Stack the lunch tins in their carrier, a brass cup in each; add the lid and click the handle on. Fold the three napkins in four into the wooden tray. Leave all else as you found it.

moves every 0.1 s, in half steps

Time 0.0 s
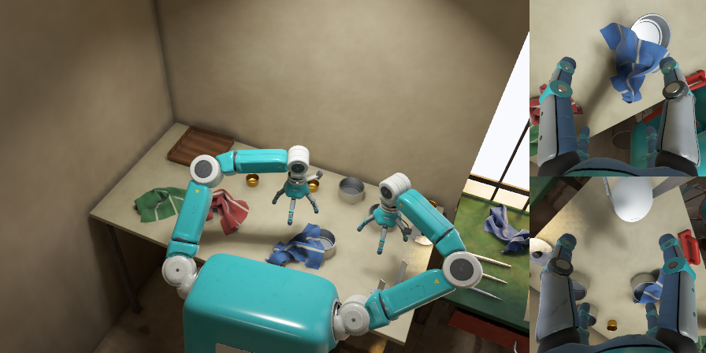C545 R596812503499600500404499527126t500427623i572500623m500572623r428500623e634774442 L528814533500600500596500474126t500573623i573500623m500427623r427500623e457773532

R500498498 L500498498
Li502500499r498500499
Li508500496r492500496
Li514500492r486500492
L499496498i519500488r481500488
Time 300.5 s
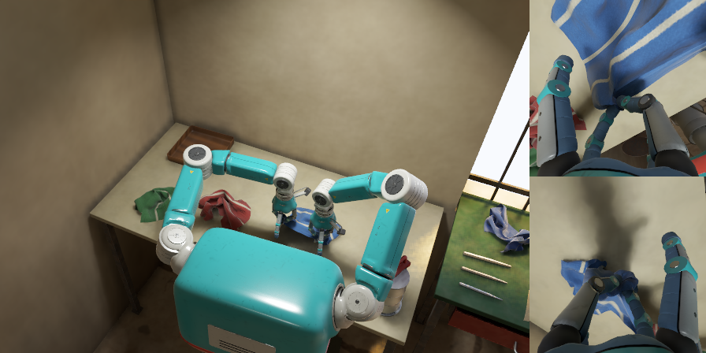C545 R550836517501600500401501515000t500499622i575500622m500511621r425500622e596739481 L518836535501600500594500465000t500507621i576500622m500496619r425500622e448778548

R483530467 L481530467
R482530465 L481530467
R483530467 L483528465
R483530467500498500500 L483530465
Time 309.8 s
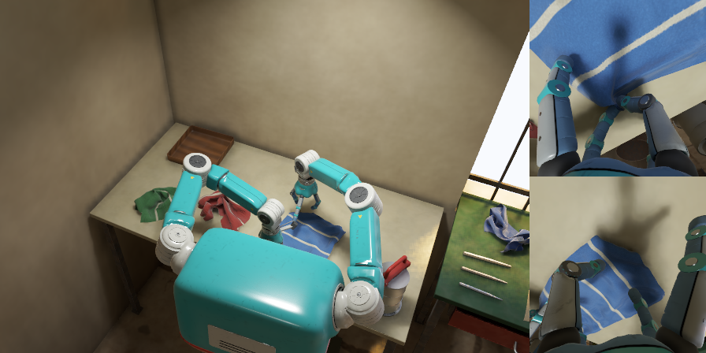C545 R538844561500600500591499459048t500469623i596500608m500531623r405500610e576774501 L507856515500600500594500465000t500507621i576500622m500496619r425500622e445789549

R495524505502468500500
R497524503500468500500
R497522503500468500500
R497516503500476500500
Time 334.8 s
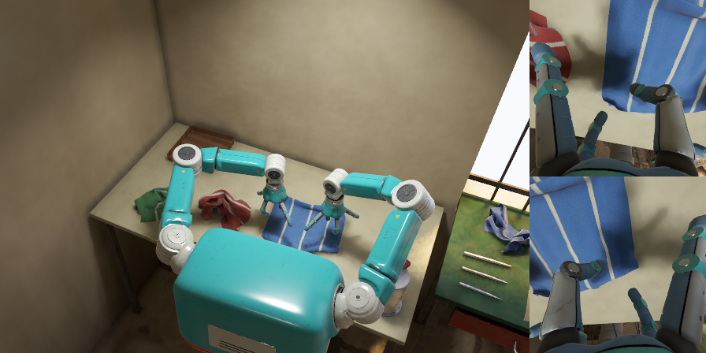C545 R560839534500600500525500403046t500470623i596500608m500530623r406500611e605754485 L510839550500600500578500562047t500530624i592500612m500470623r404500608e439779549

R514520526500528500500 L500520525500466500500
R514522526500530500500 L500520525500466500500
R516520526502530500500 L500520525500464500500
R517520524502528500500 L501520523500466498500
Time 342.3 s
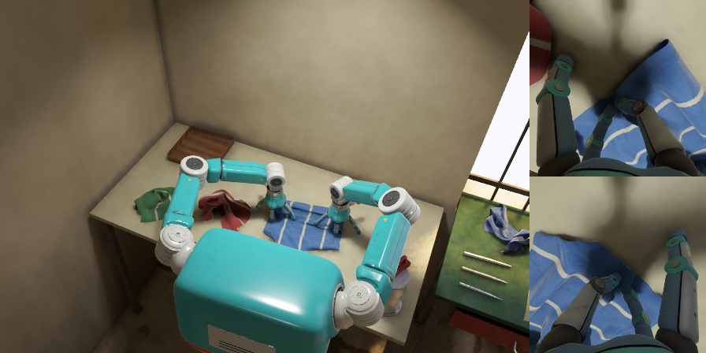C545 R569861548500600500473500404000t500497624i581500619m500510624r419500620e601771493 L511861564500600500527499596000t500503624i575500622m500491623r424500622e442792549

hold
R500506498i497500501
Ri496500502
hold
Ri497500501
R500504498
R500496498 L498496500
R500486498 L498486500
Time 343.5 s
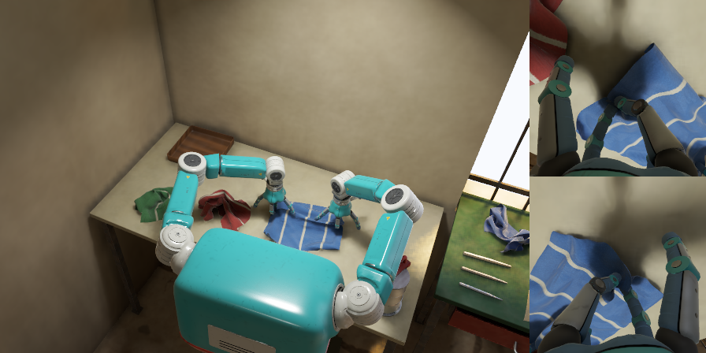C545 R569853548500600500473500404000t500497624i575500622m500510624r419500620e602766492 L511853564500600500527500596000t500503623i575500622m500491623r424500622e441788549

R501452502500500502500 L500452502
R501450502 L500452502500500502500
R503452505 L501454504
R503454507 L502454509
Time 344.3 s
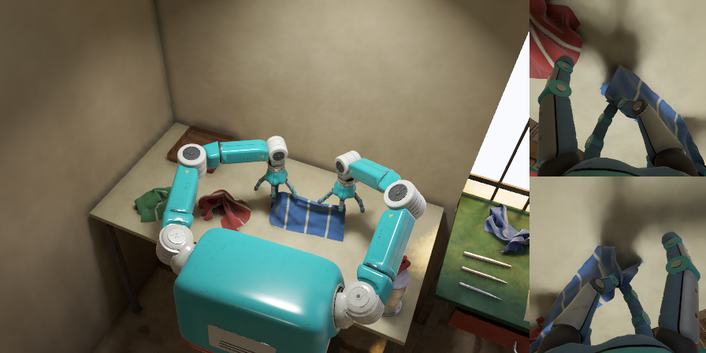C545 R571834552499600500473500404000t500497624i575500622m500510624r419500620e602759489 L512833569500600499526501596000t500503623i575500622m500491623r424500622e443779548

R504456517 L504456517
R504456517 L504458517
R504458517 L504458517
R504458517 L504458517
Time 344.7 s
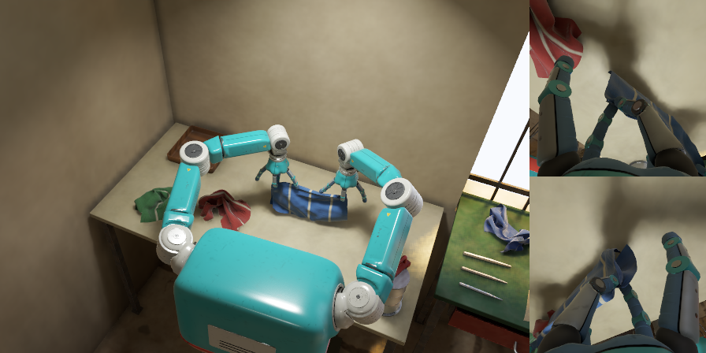C545 R572825556499600500473500404000t500497624i575500622m500510624r419500620e599757490 L513825573500600499526501596000t500503623i575500622m500491623r424500622e445775548

R505462515 L505462515
R503466513 L503468513
R502474509 L502474511
R501480504 L501480506
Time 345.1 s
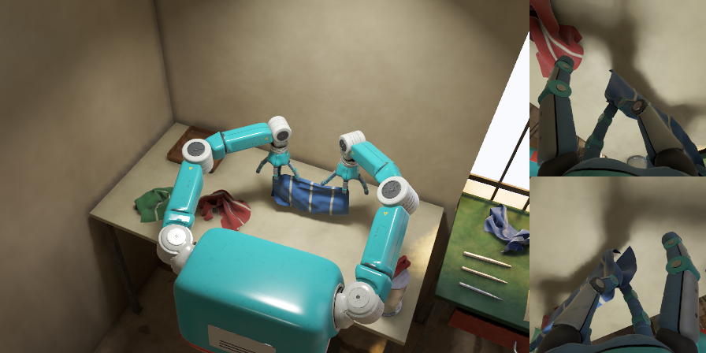C545 R573819559500600500473500404000t500497624i575500622m500510624r419500620e597756491 L514819576499600499526501596000t500503623i575500622m500491623r424500622e448772547

R501490502
R500496500
hold
hold
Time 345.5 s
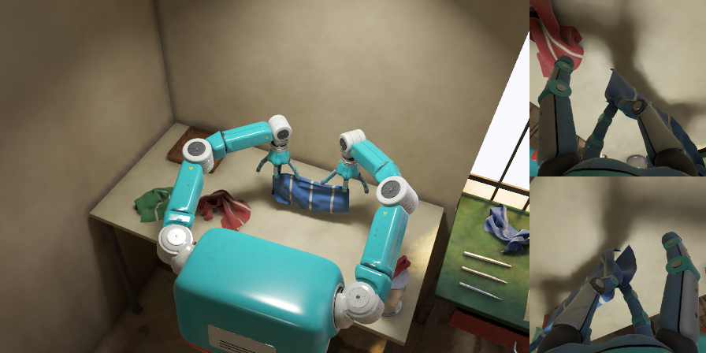C545 R573818560500600500473500404000t500497624i575500622m500510624r419500620e596756491 L514818576499600499526501596000t500503623i575500622m500491623r424500622e448771547

hold
hold
hold
hold
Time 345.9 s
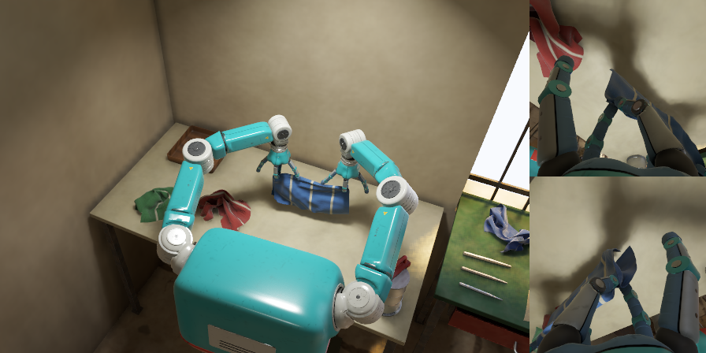C545 R573818560500600500473500404000t500497624i575500622m500510624r419500620e596756491 L514818576499600499526501596000t500503623i575500622m500491623r424500622e448771547

hold
hold
hold
hold
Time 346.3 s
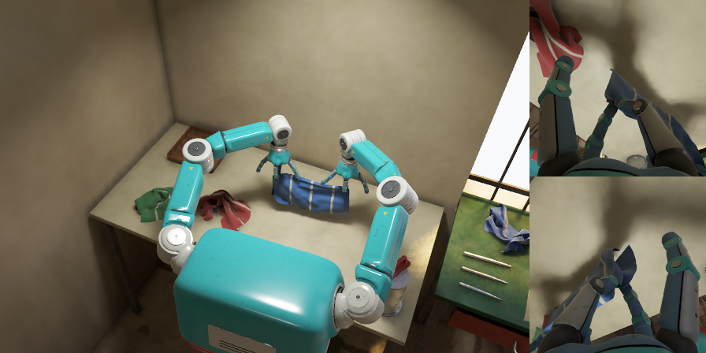C545 R573818560500600500473500404000t500497624i575500622m500510624r419500620e596756491 L514818576499600499526501596000t500503623i575500622m500491623r424500622e448771547

hold
hold
hold
R498496489 L496496491
R494496480 L494496482
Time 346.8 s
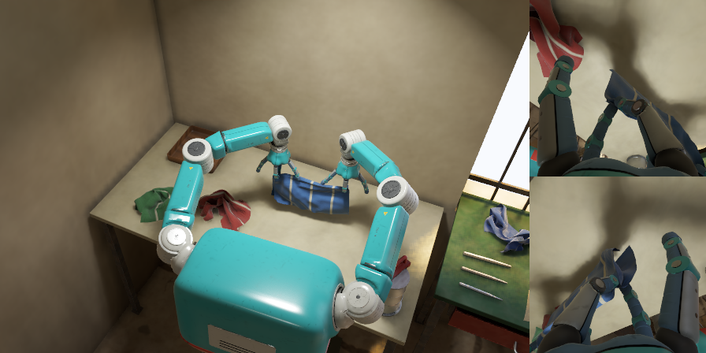C545 R573818559500600500473500404000t500497624i575500622m500510624r419500620e597756490 L514818575499600499527501596000t500503623i575500622m500491623r424500622e448771547

R490496471 L490498471
R488498464 L488498464
R487498460 L487498460
R488498456498500500500e513474480 L487498458
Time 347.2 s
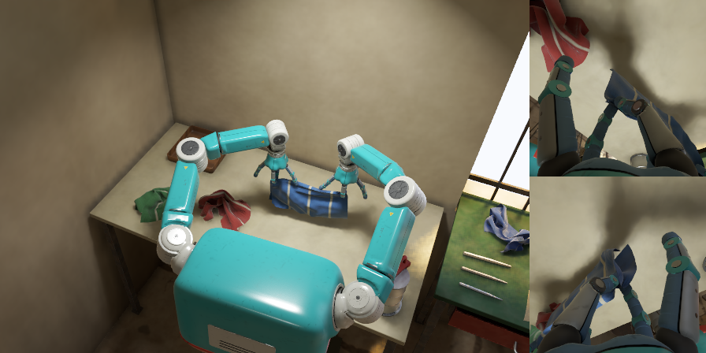C545 R570818552500600500473500404000t500497624i575500622m500510624r419500620e601752487 L511818569500600500526500596000t500503623i575500622m500491623r424500622e443770547

R486498454 L486498456
R486498456 L484498453
R488498456 L486498454
R488498456 L488498456
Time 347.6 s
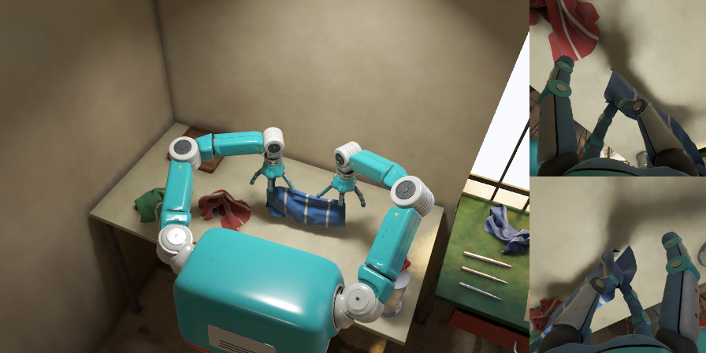C545 R568818543500600499473499404000t500497624i575500622m500510624r419500620e604747482 L508819559500600500526500596000t500503623i575500622m500491623r424500622e437770547

R486498456 L487498458
R485498458 L485498458
R486498456 L486498456
R486498454 L486496456
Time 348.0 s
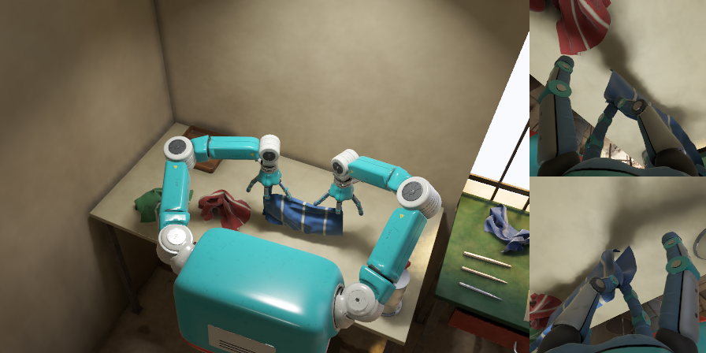C545 R564819533500600499473499404000t500497624i575500622m500510624r419500620e606744478 L505819550500600500526501596000t500503623i575500622m500491623r424500622e433769547

R488498456 L486496456
R487498458 L486498456
R487498458 L488498456
R486498456 L488498456
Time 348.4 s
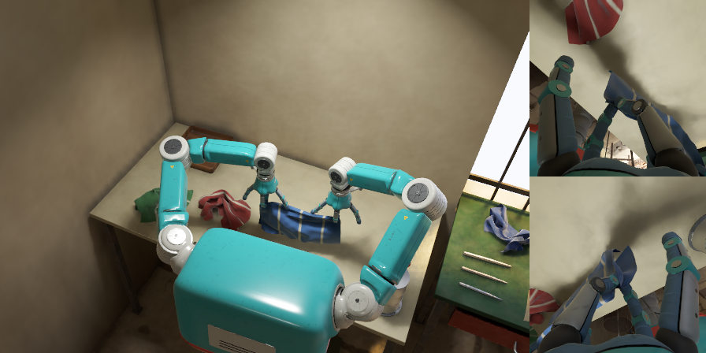C545 R562819524500600499473499404000t500497624i575500622m500510624r419500620e608741474 L502819541500600500526501596000t500503623i575500622m500491623r424500622e431768547

R486498454 L486498456
R486498456 L486498456
R485498458e498482483 L486498456
R488498456e498482483 L487500458e493488496
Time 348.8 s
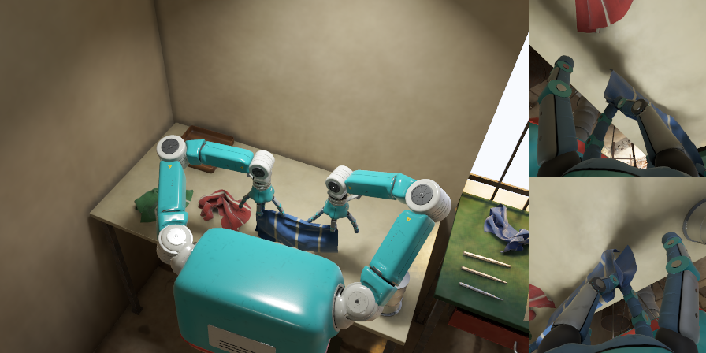C545 R559819515500600499473499404000t500497624i575500622m500510624r419500620e609737470 L499819531500600500526501596000t500503623i575500622m500491623r424500622e429767546

R488502456 L485502458500500498500
R487508458 L487506458
R484514461 L486514462
R485520466 L487522466
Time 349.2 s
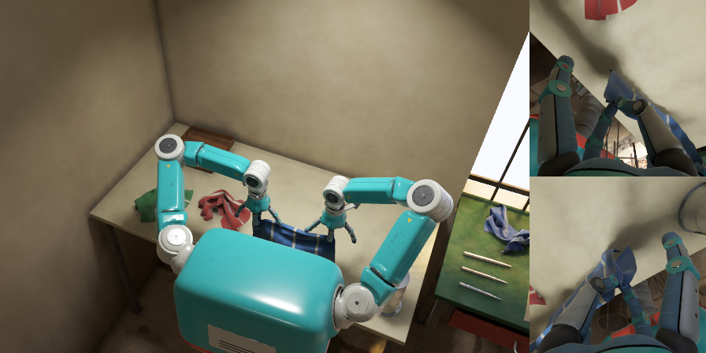C545 R556821506500600499473499404000t500497624i575500622m500510624r419500620e609735468 L496821523501600500526500596000t500503623i575500622m500491623r424500622e428766546

R488528471 L486528470
R489534475 L487534474
R492538484 L492538482
R496538493 L496538493
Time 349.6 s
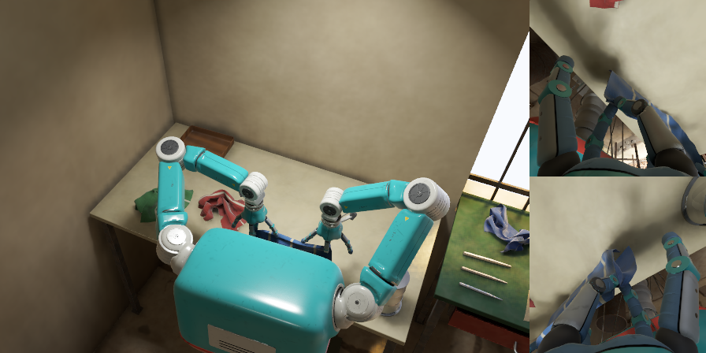C545 R553829501500600499473499404000t500497624i575500622m500510624r419500620e607737471 L494829517500600500526500596000t500503623i575500622m500491623r424500622e428770547

R500534508 L500536508
R505530522498500500500 L505530522498500501500
R509518533496500501500 L509518533496500501500
R511506540496500501500 L511506540494500501500
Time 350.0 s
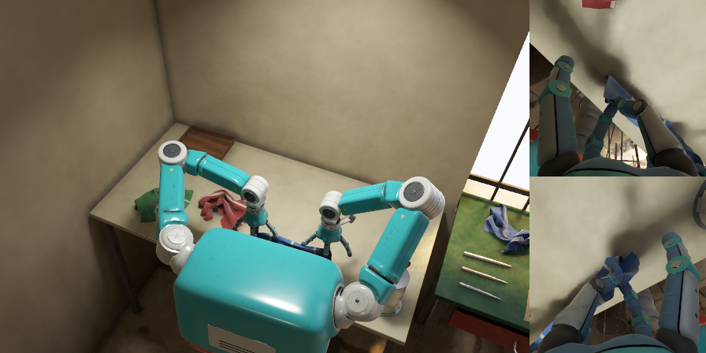C545 R554836505500600497473497404000t500497624i575500622m500510624r419500620e607741476 L495836522500600498526502596000t500503623i575500622m500491623r424500622e428775547

R511502542493500503500 L511502542493500503500
R511504542493500503500 L511502542493500503500
R513508540493500503500 L511506542494500501500
R511510540493500503500 L511510540494500501500
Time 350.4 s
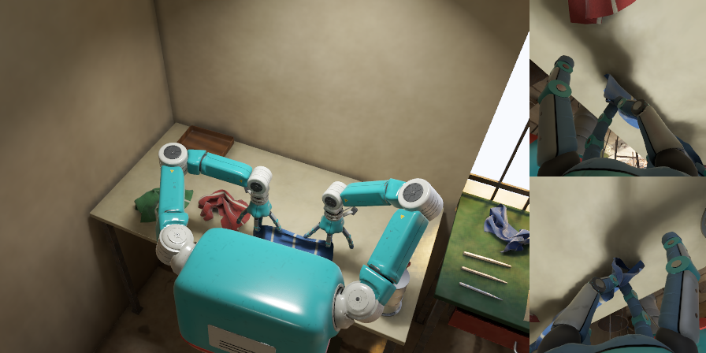C545 R557837514498600492473492404000t500497624i575500622m500510624r419500620e608747479 L497837531498600492526508596000t500503623i575500622m500491623r424500622e428777548

R509512539489500502500 L511514540491500502500
R510516537487500503500 L509516539487500503500
R510520537487500503500 L508520537485500505500
R510524535487500503500 L510524535487500503500
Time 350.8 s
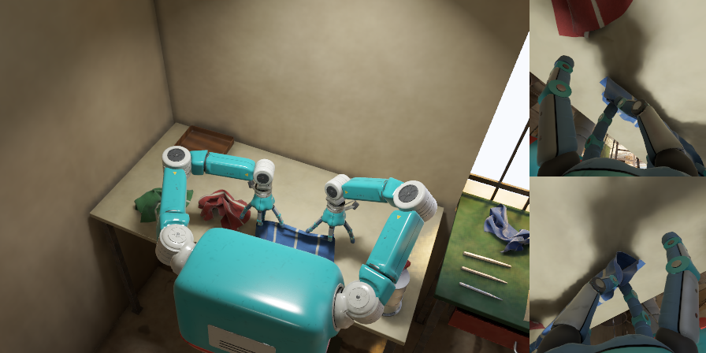C545 R559841523496598483474482405000t500497624i575500622m500510624r418500620e606755485 L500841540496598483526518595000t500503623i575500622m500491623r424500622e430782549

R509524533487500503500 L511524533487500503500
R509524533487500503500 L509524533487500503500
R508522535487500503500 L509524533487500503500
R510522535487500503500 L508524535487500503500
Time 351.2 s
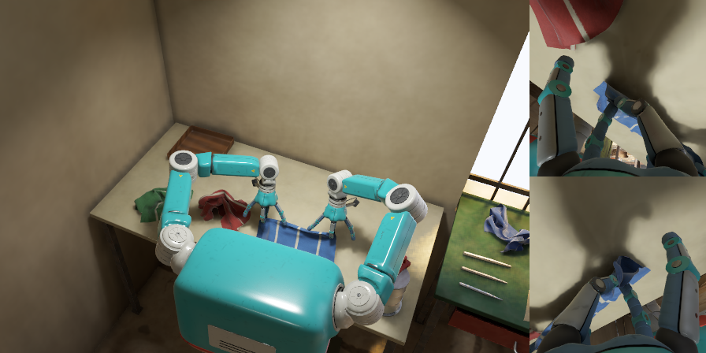C545 R561847530493596473474472408000t500498624i575500622m500510624r418500620e603765491 L502847547493596473525528593000t500503623i575500622m500491623r424500622e435787549

R510524535487500503500 L509524533486500505500
R509526533487500503500 L509524533487500503500
R509526533487500503500 L509526533487500503500
R509524533487500503500 L509526533487500503500
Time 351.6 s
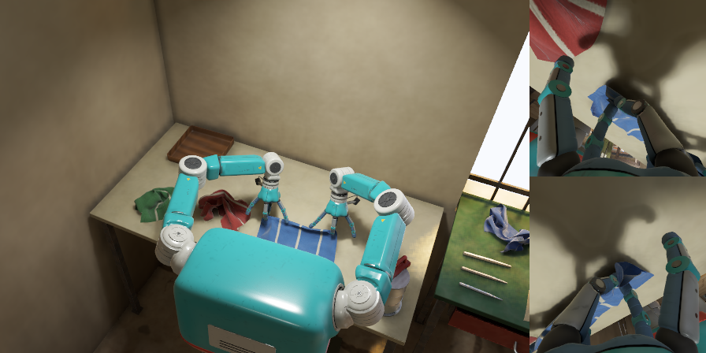C545 R564853538490592463475462411000t500498624i575500622m500510624r418500620e597776496 L504853554490592463525539589000t500503623i575500622m500491624r424500622e442792549

R508522529487500503500 L508524529489500504500
R507520524489502504500 L505520522491500504500
R504514517493500503500 L504514517493500503500
R504508511496500501500 L504508511496500501500
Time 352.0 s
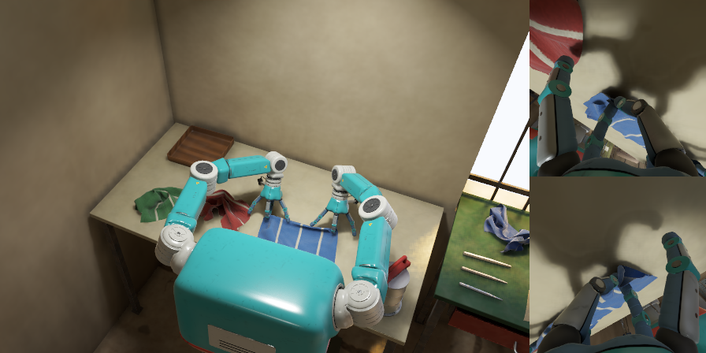C545 R565858543488589455476454415000t500498624i575500622m500510624r418500619e588787500 L506858560488589455523546586000t500503623i575500622m500491624r424500622e451797547

R501504504 L501502504
R500500500
hold
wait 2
Rt500523482m500466474r496500498 Lt500478483
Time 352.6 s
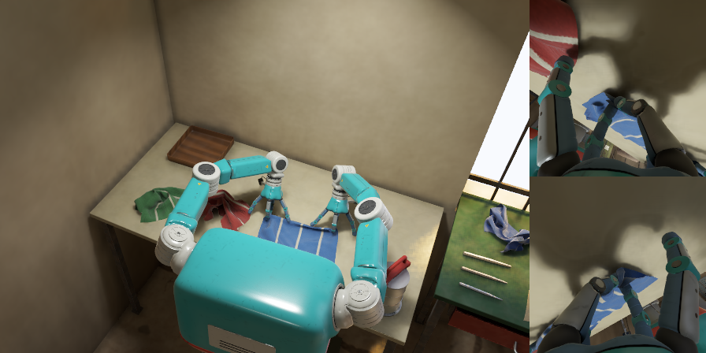C545 R565859544488588454476453415000t500498624i575500622m500510624r418500619e586789500 L506859561488588455523547585000t500503623i575500622m500491624r424500622e452797547

Rt500515488i506500498m500475482 Lt500486489i506500497m500524483r495500497
Rt500497496i511500494m500493493r492500494 L500498500t500503497i512500494m500505495r488500493
R500496500t500485499i515500491m500508498r489500491 Lt500515500i520500487m500491499r482500488
Rt500483500i514500490m500511500r490500492 Lt500516500i515500489m500488500r484500489
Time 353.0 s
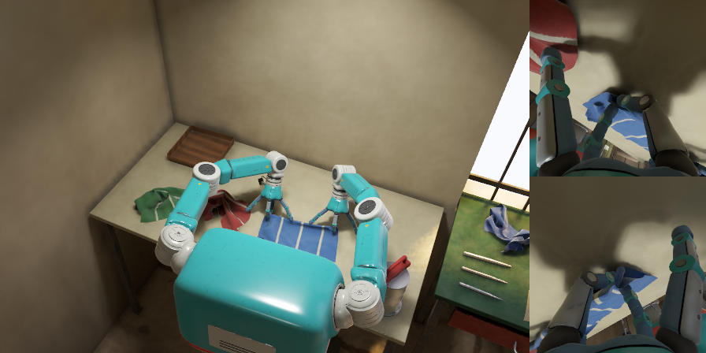C545 R565858544488588455476453415008t500489622i587500616m500511621r409500613e586789500 L506859561488588455523547585009t500511622i590500614m500489621r411500614e452797547

Rt500485501m500514502r493500494 Lt500514501m500487502r489500492
Rt500494501i507500495m500507502 Lt500506501i505500495m500493502
Rm500502501 Lt500501500i506500495m500498501
Ri502500498
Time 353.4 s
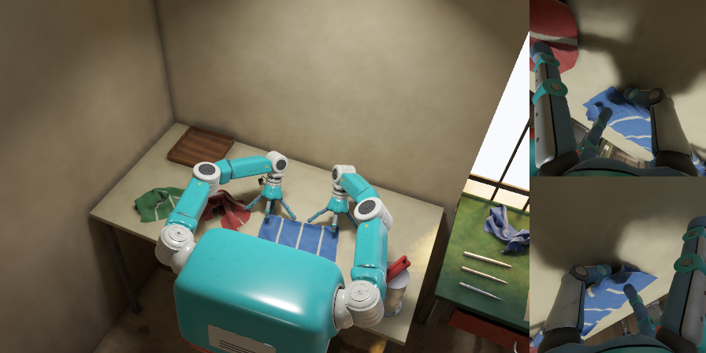C545 R565859544488588454476453415027t500480623i596500609m500520623r404500609e586789500 L506859561488588455523547585027t500520623i594500611m500480623r403500608e452797547

Rt500501500 Li503500497
L500496500
Li501500499
R500496500 Li503500497
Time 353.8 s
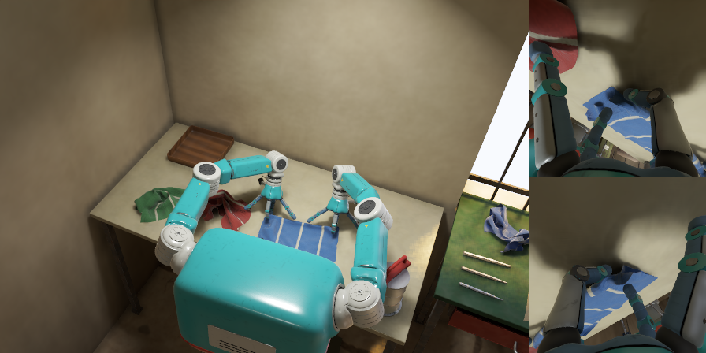C545 R565859544488588454476453415026t500480623i596500608m500520623r404500609e586789500 L506859561488588455523547585026t500520623i594500611m500480623r403500608e452797547

L500496500i503500497
Li503500497
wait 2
R500496500
hold
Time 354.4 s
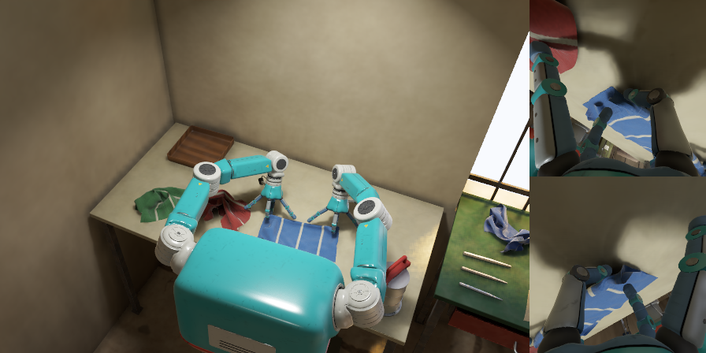C545 R566858544488588454476453415026t500480623i596500608m500520623r404500609e585789500 L506859561488588455523547585026t500520623i594500611m500480623r403500608e453797547

hold
hold
hold
R500486500504500499500t500492500m500508500 L500486502504502499500t500509500m500491500
R501474504513500497500t500484500m500516500 L501472506511502496500t500517500m500483500
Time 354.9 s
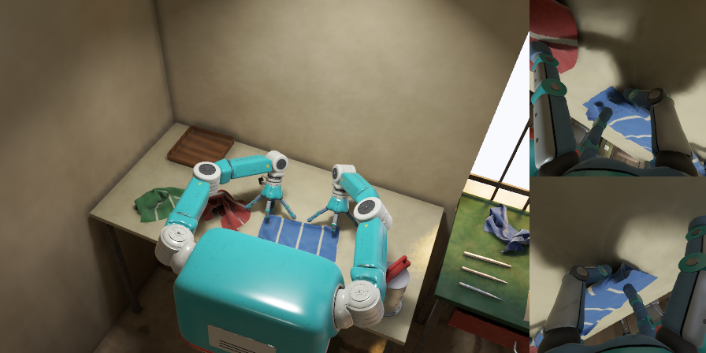C545 R565858545488589455476454415029t500479623i596500608m500521623r404500609e586788500 L506858562488589456524546586029t500522623i594500611m500479623r403500608e452797547

R504462509520500494500t500477500m500524500 L502460509518504494500t500524500m500476500
R504454507524500493500t500474500m500527500 L504454509522506493500t500524500m500474500
R507450504524502493500t500473500m500529500 L508450508525508491500
R513448497522506493500m500521499e537428474 L516450502523512491500
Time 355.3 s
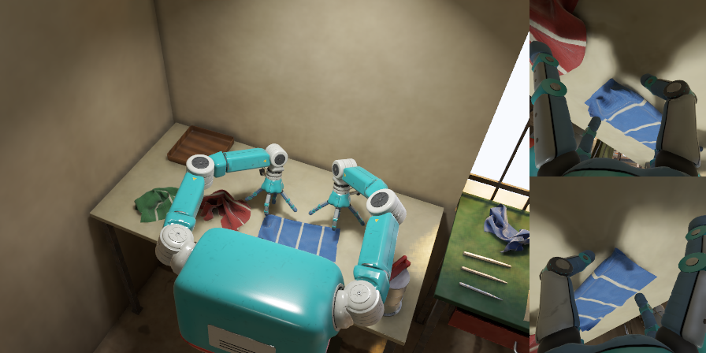C545 R567849547492595471474470408087t500449624i596500608m500550624r404500609e594775497 L507849564491595471530530590083t500549623i594500611m500452624r403500608e447789548

R520450486518514494500m500512499 L522454493516522492500
R524452477512520494500 L526458486510528492500
R527454473509520496500 L531460483510530494500
R527454473510520494500 L531462481510530494500
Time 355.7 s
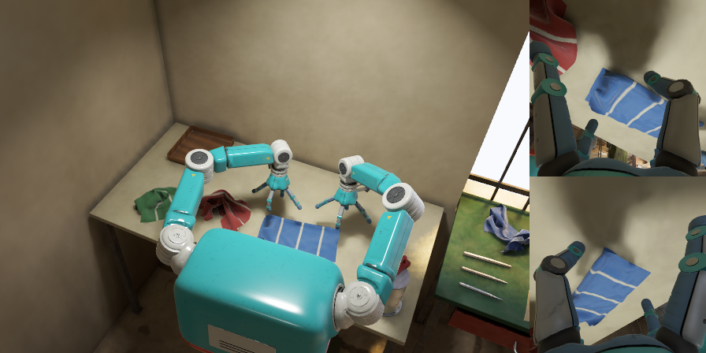C545 R572839543494598482461481410109t500439624i596500608m500561623r404500609e603762490 L513840562493598482548519586090t500552623i594500611m500448623r403500608e449783548

R527454471510522494500 L531462481508530494500
R527454471509522496500 L529462482508530494500
R527456471509520496500 L529462480508530492500
R525456471510520494500 L531462481510530492500
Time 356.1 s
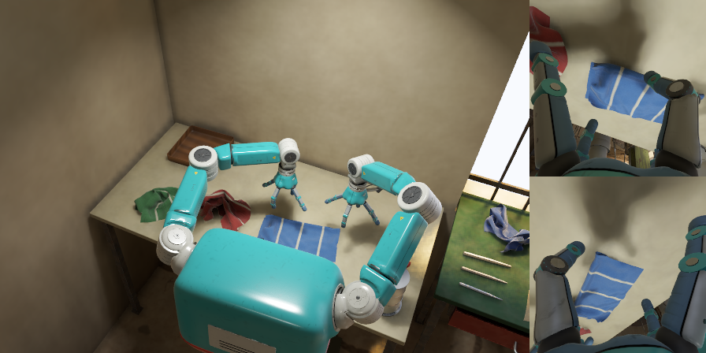C545 R578830538495599490446489416109t500439624i596500608m500561623r404500609e610752481 L520832558495599490567511573090t500552623i594500611m500448623r403500608e452779547

R525454471508522494500 L531462481510530494500
R527454473508522494500 L531462483508530494500
R524460477507518496500 L526466484508528494500
R519466480507514496500 L522470485507524496500
